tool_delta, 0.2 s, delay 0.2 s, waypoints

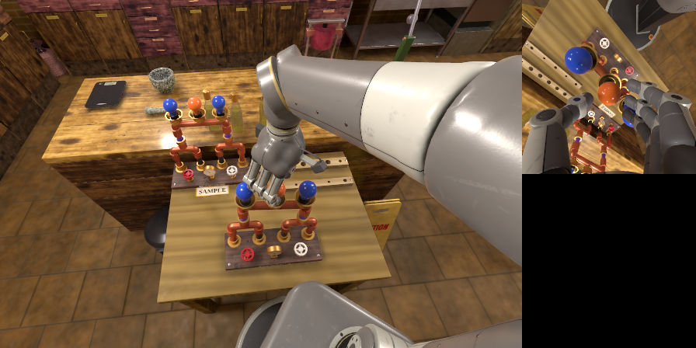R 40 497 322, 0 100 -1, -67 -1 -74, 54, tips 0 -39 176, 30 37 178, 0 38 178, -30 37 178. Base. Head 32 55. Camera 922, 0 82 57, 100 0 0

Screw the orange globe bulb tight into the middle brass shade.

R500500510500500436500t500499500i500500500m500500500r500500500 B500500500 E499500
